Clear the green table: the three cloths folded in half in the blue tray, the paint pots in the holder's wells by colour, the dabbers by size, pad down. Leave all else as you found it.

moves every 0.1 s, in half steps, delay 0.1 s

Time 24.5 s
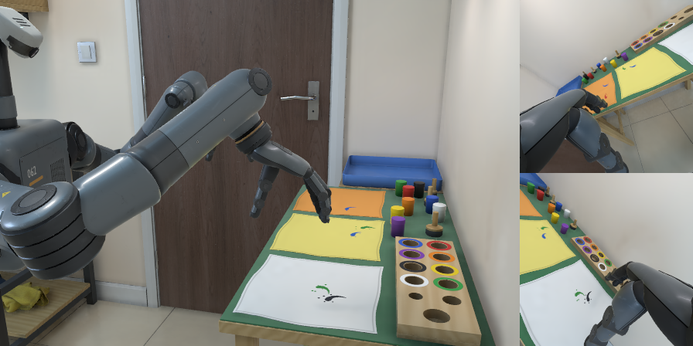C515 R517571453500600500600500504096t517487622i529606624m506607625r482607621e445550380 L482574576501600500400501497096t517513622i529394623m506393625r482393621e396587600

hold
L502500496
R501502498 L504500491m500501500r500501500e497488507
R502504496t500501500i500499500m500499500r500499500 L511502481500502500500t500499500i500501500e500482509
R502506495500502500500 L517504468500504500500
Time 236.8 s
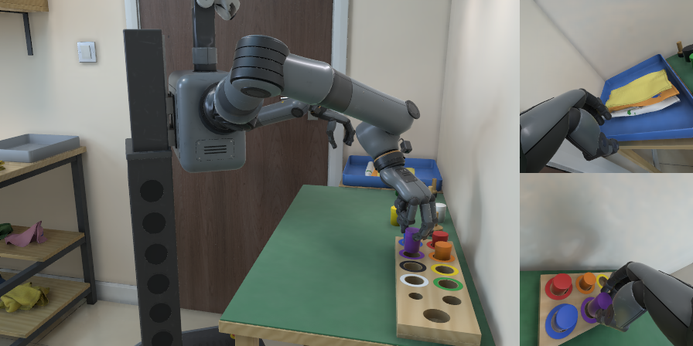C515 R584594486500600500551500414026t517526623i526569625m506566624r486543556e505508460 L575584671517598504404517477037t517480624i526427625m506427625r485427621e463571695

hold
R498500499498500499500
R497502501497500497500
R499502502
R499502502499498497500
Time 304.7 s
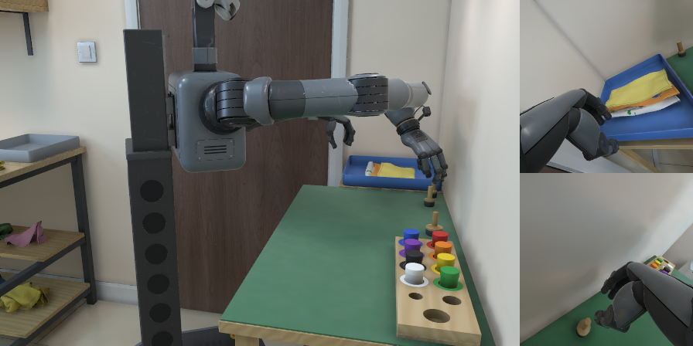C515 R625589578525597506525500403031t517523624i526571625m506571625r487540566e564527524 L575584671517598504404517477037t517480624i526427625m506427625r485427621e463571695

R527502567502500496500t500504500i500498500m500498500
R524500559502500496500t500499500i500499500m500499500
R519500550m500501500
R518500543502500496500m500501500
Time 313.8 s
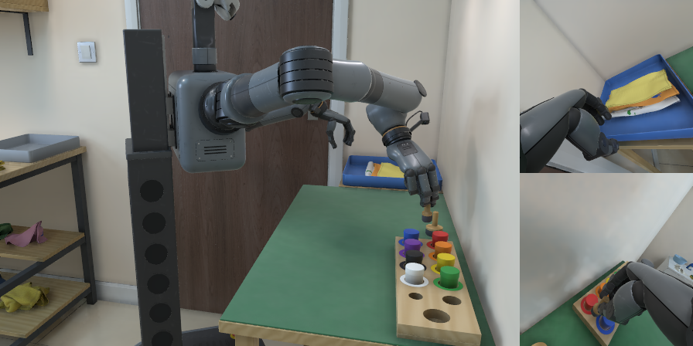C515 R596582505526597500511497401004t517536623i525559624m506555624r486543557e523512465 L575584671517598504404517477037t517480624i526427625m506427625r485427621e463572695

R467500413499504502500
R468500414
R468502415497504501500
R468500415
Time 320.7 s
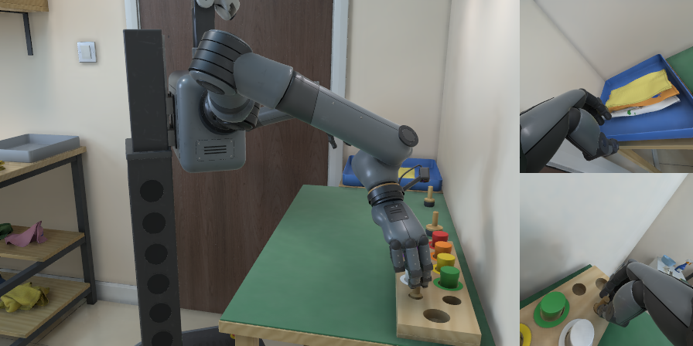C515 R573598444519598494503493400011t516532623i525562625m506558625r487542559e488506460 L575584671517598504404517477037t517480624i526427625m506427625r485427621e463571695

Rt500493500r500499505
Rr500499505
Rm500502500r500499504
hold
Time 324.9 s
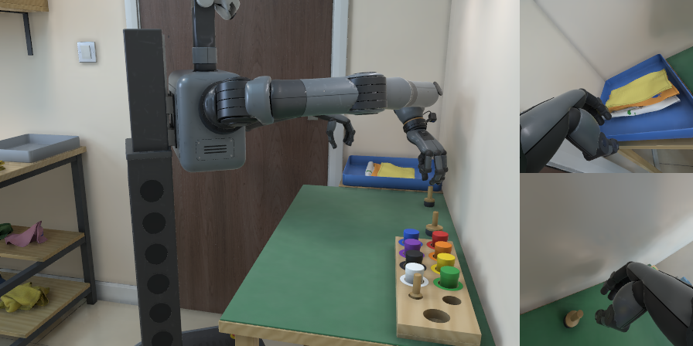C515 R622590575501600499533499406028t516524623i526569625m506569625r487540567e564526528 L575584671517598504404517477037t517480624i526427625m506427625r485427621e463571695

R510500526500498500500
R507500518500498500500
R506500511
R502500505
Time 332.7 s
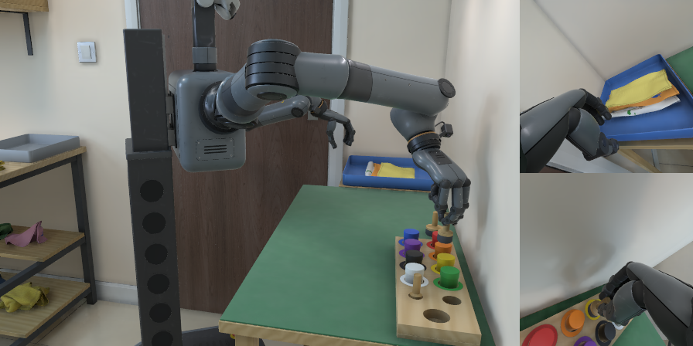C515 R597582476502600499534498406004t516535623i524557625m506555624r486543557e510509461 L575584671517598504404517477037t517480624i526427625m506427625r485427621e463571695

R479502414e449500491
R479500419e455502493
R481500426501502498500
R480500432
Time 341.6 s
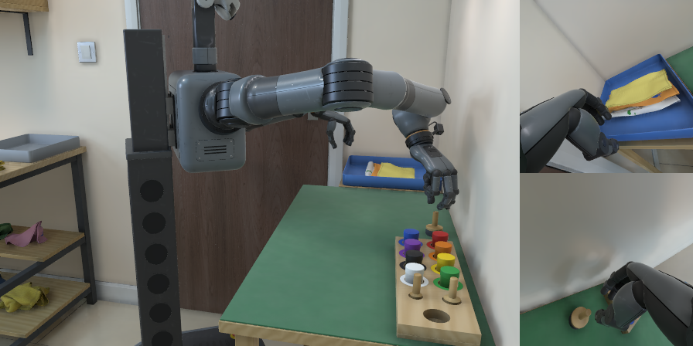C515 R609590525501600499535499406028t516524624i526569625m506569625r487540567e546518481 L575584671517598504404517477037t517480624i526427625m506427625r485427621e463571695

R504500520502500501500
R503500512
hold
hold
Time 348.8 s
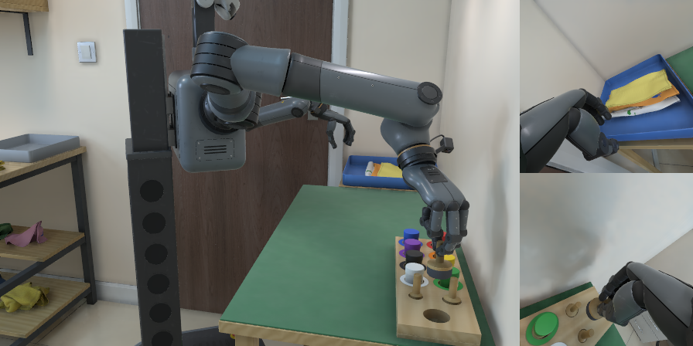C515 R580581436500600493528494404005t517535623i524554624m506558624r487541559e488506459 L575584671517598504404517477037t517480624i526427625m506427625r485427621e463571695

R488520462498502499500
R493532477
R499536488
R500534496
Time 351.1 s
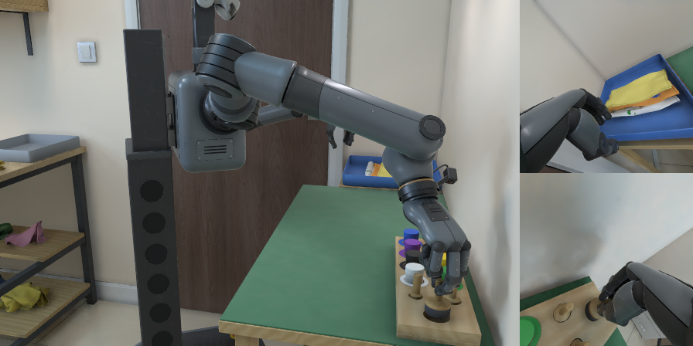C515 R578593428498600497527498404005t517535623i524554624m506558624r487541559e491508459 L575584671517598504404517477037t517480624i526427625m506427625r485427621e463571695

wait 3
R500502500
hold
R500502500
R500502500
R498504499
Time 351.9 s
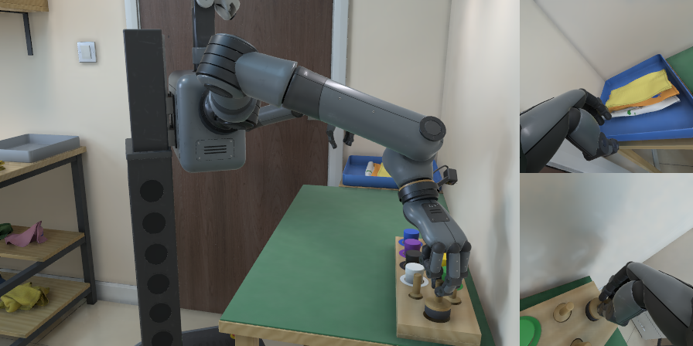C515 R578594428498600497527498404005t517535623i524554624m506558624r487541559e491508459 L575584671517598504404517477037t517480624i526427625m506427625r485427621e463571695

hold
R500502500
R502502501
R500504500
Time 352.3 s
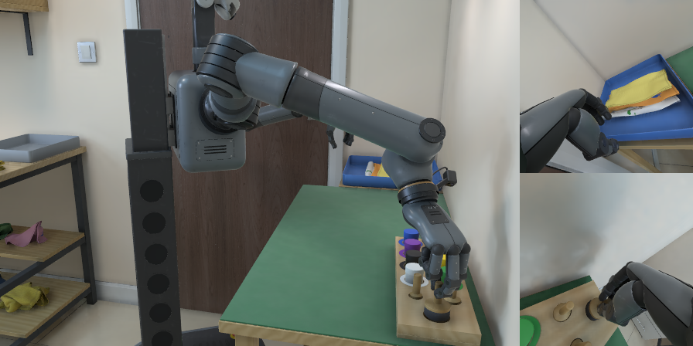C515 R578594428498600497527498404005t517535623i524554624m506558624r487541559e491508459 L575584671517598504404517477037t517480624i526427625m506427625r485427621e463571695

R500506500
R500506500
hold
hold
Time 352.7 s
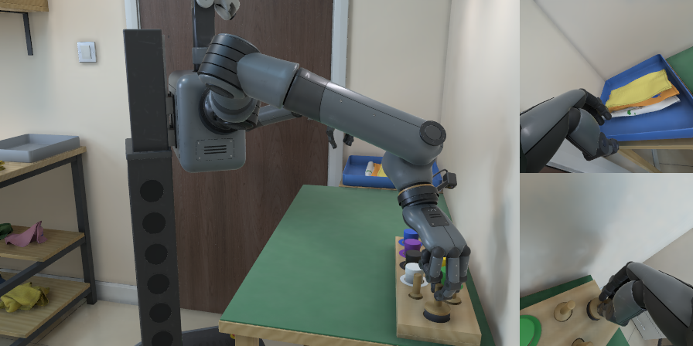C515 R578596428498600497527498404004t517535623i524554624m506558624r487541559e492508459 L575584671517598504404517477037t517480624i526427625m506427625r485427621e463571695

hold
R500502500
R500506500
R500508500
R500508500
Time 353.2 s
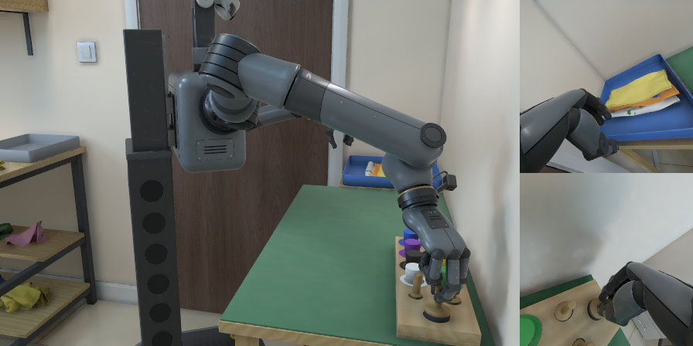C515 R578597428498600497527498404004t517535623i524554624m506558624r487541559e492508459 L575584671517598504404517477037t517480624i526427625m506427625r485427621e463571695

R500508500
R500506500
R500506500
hold
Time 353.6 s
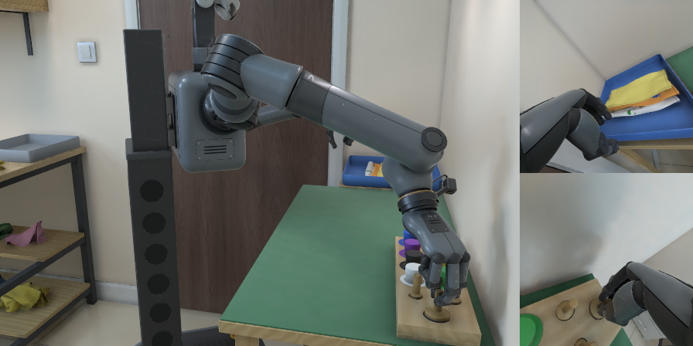C515 R578598428498600497527498404004t517535623i524554624m506558624r487541559e493508459 L575584671517598504404517477037t517480624i526427625m506427625r485427621e463571695

R500502500
R500502500
hold
hold
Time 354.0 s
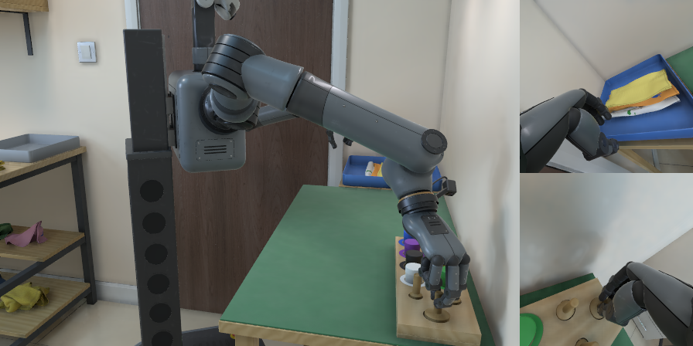C515 R578599428498600497527498404004t517535623i524554624m506558624r487541559e494508459 L575584671517598504404517477037t517480624i526427625m506427625r485427621e463571695

Ri500499500
Rt500501500i500499500m500499500
Rt500499500i500501500m500501500
Rt500498500
Rt500498500i500502500m500502500
Rt500497500i500503500m500503500
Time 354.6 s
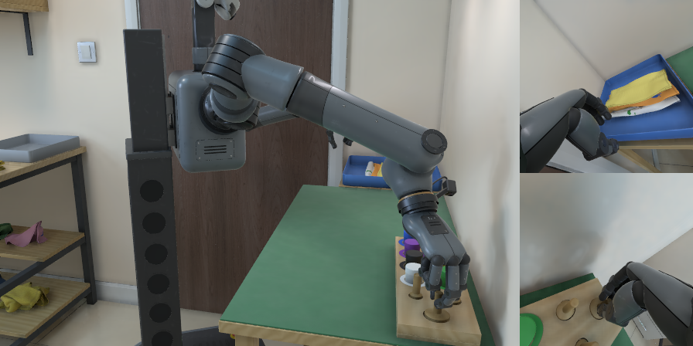C515 R578599428498600497527498404007t517534623i524555624m506559624r487541559e494508459 L575584671517598504404517477037t517480624i526427625m506427625r485427621e463571695

Rt500494500i501508500m500506500r500500501
Rt500492500i501511500m500508500r500499504
Ri501510501r500499505
Rr500499505
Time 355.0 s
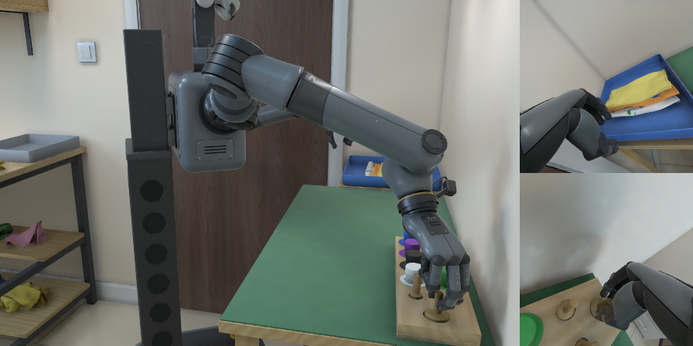C515 R578599428498600497527498404022t517527623i525565624m506567624r487541561e494508459 L575584671517598504404517477037t517480624i526427625m506427625r485427621e463571695

Rr500500504
Ri500501500
Ri500501500
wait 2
R500492500 Lt500503500i500497500m500497500r500497500
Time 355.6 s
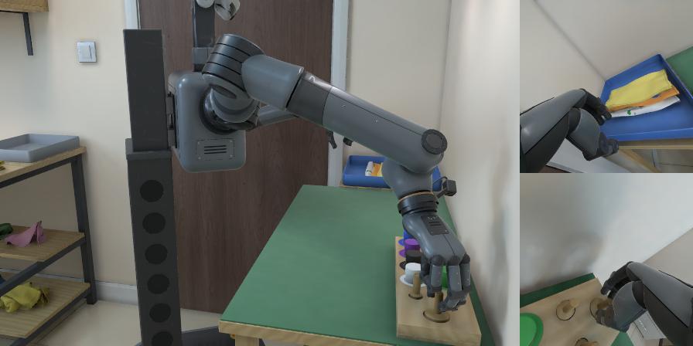C515 R578599428498600497527498404028t517525623i526569625m506569624r487541566e494508459 L575584671517598504404517477037t517480624i526427625m506427625r485427621e463571695

R500484500 Lt500502500i500498500m500498500r500498500
R497472501 Lt500505500i500495500m500495500r500495500
R497460501 Lt500502500i500499500m500499500r500498500
R499446502e474502499 Lt500506500i501494500m500494500r499494500
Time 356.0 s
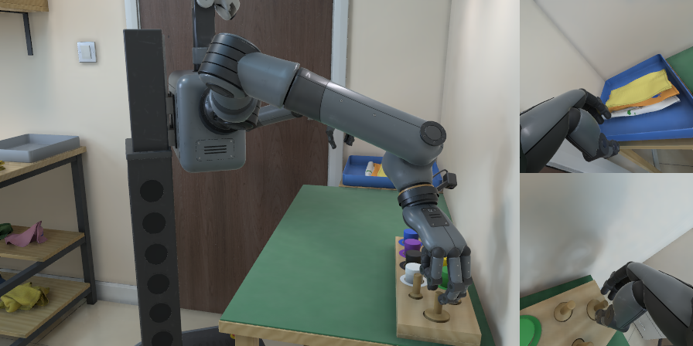C515 R578594428498600497527498404028t517525623i526569625m506569624r487541566e492507459 L575584671517598504404517477044t517483624i526423625m506423625r485423621e463571695

R499438506502498501500t500497500i500502500m500503500 Lt500502500i500498500m500499500r500498500
R500442529502494501500 Lt500507500i501493500m500494500r499494500
R502454555500490500500i500503500m500503500 Lt500502500i500499500m500499500r500499500
R503470576500486500500t500496500i500504500m500504500 Lt500507500i501494500m500493500r499494500
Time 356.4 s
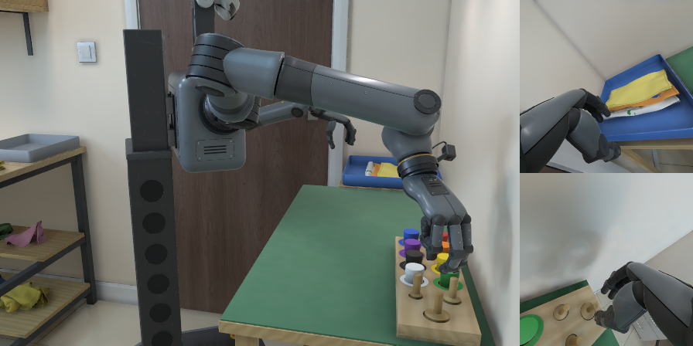C515 R578582432498600498530499405032t517522623i526571625m506571624r487541566e486507459 L575584671517598504404517477054t517488624i527418625m506418625r484418621e463571695

R503484582503486499500t500497500m500503500 Lt500502500i500499500m500498500r500498500
R501488581503486499500t500495500i500505500m500505500e489504500 Lt500507500i501493500m500493500r499493500
R501488581503484499500t500497500i500502500m500502500e494506499 Lt500502500i500498500m500498500r500498500
R503488582503484499500t500494500i500505500m500505500e500502500 Lt500507500i501493500m500493500r499493500
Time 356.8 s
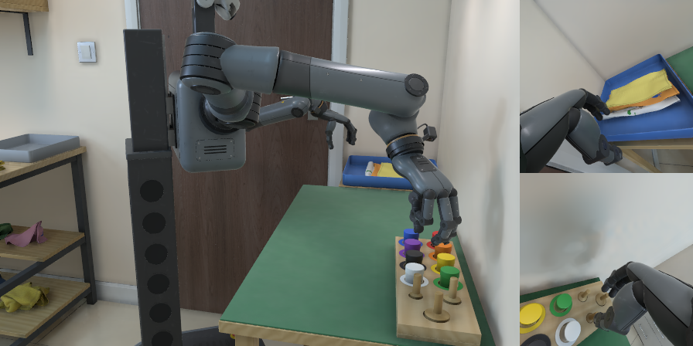C515 R579578450499600498540499408041t517518623i526576625m506576624r487541566e483507460 L575584671517598504404517477064t517493624i527413625m506413625r484413621e463571695

R503488582500484500500t500497500i500502500m500502500e505502498 Lt500503500i500497500m500497500r500497500
R504488585500484500500t500494500i501506500m500506500 Lt500508500i501492500m500492500r499492500
R502490584503484499500t500498500i500502500m500502500 Lt500504500i500497500m500497500r500497500
R501492581503484499500t500494500i501507500m500506500 Lt500507500i501493500m500493500r499493500
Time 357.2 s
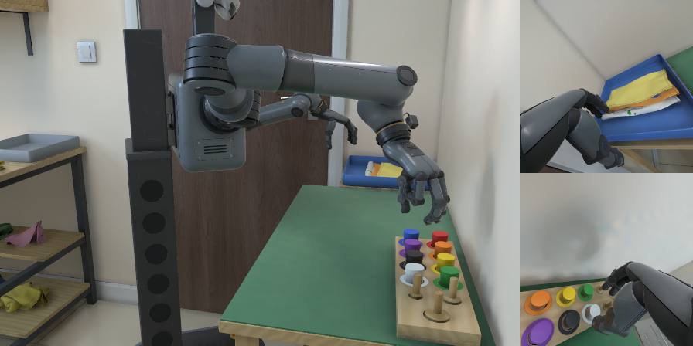C515 R579575468500600499551499414051t517513623i527580625m506581624r487541566e484507459 L575584671517598504404517477077t516500624i528406625m506406625r483406621e463571695

R501492581502484501500t500498500i500502500m500502500 Lt500504500i500496500m500496500r500496500
R501492581502484501500t500493500i501506500m500507500 Lt501506500i501494500m500493500r499493500
R501494581500482500500t500498500i500501500m500502500e528506497 Lr500496500
R501494581500480500500t500493500i501506500m500506500e534508498 Lt500505499i500495499m500494500r499494500
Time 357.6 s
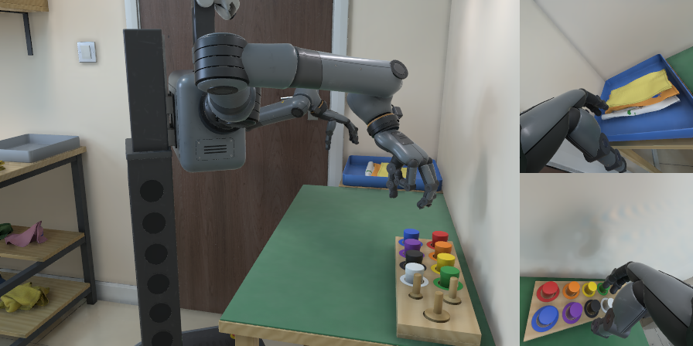C515 R579574486500600500561499421061t516508623i527586625m506586624r487541566e488507459 L575584671517598504404517477090t517506624i529399625m506400625r483399621e463571695

R499494581502482501500t500498500i500502500m500501500e538504499 Li500498499m500497499r500498500
R499496581502482501500t500493500i501507500m500507500e543502502 Lt500505499i500496499m500495500r500496500
R501498581500482500500t500498500i500502500m500502500 Lm500497500
R501496581500480500500t500493500i501507500m500507500
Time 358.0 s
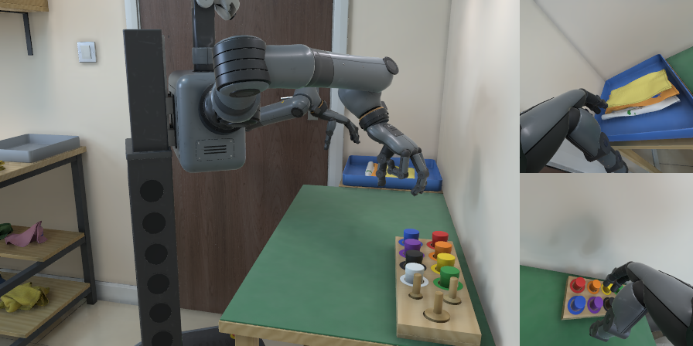C515 R579573503500600500572500430072t516503623i528591625m506591624r487541566e497508459 L575584671517598504404517477096t517512622i529395624m506394625r482395621e463571695

R499496581500480500500t500498500i500502500m500502500
R499494581500482500500t501493500i501507500m500507500
R499496581502482501500t501498500i500502500m500503500
R501496577502482501500t500493500i501507500m500507500
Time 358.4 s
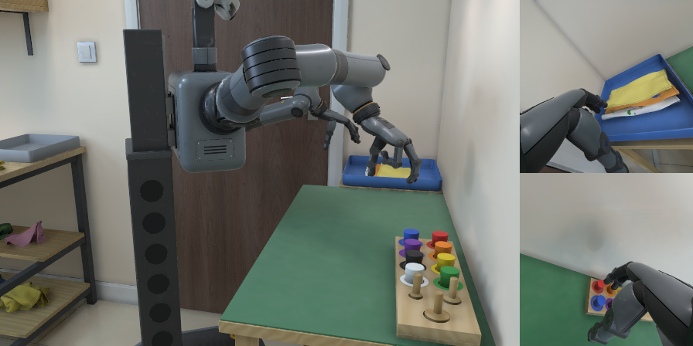C515 R579571521500600499581499441084t517497623i528597625m506597625r487541566e509508461 L575584671517598504404517477096t517513622i529394623m506393625r482393621e463571695

R500496572500484500500t500497500i500502500m500503500
R500496564500486500500t500494499i501505499m500506500
R499498556500486500500t500498500i500501500m500503500
R498498548500488500500t500497499i501506498m500505500
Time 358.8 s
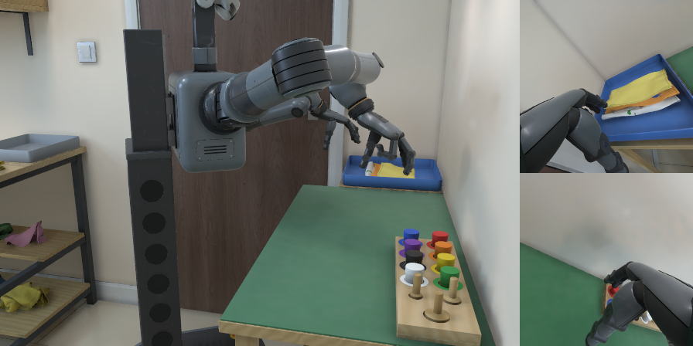C515 R579571536500600499587500451094t517491623i528600625m506602625r487541566e523509466 L575584672517598504404517477096t517513622i529394623m506393625r482393621e463571695

R499498541501490498500m500503500
R501498533503492499500t500497499i500503499m500503500e521494516
R499498526502494501500t500499500i500501500m500499500
R499498517500496500500t500498500i500501500m500501500
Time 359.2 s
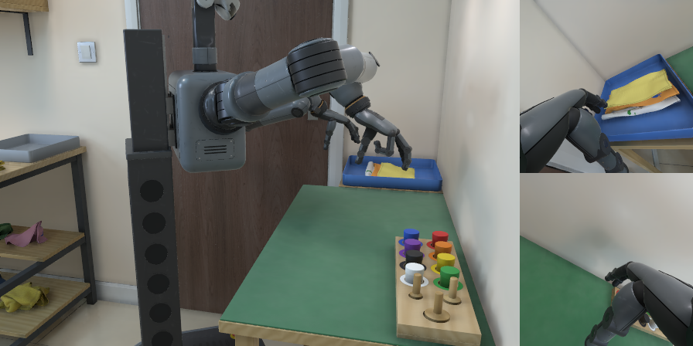C515 R579570545500600500590500457096t516488622i529606624m506606625r487541566e530509470 L575584671517598504404517477096t517513622i529394623m506393625r482393621e463571695

R500500511
hold
hold
hold
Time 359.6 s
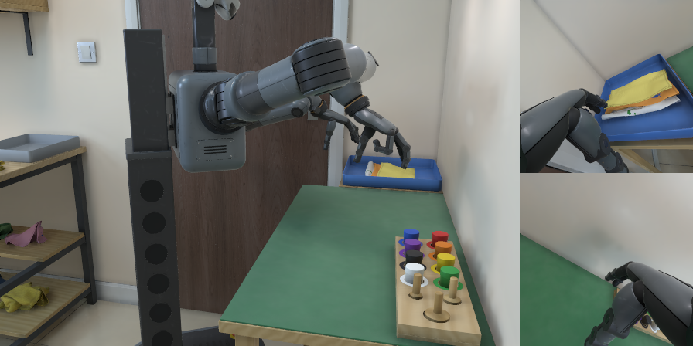C515 R579570547500600500591499458096t516487622i529606624m506607625r487541566e532509472 L575584671517598504404517477096t517513622i529394623m506393625r482393621e463571695

hold
hold
hold
hold
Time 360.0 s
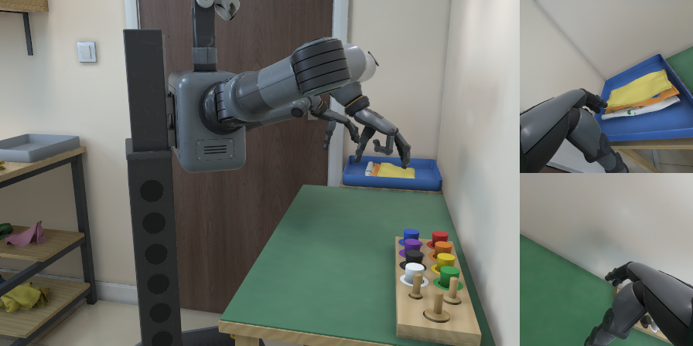C515 R579570547500600500591499458096t516487622i529606623m506607625r487541566e532509472 L575584671517598504404517477096t517513622i529394623m506393625r482393621e463571695

hold
hold
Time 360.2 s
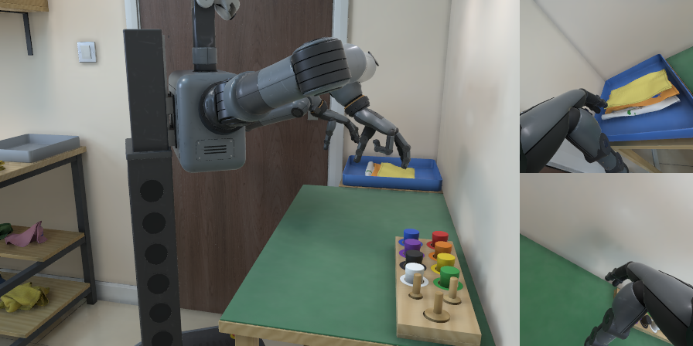C515 R579570547500600500591499458096t516487622i529606623m506607625r487541566e532509472 L575584671517598504404517477096t517513622i529394623m506393625r482393621e463571695

hold
hold
hold
hold
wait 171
done
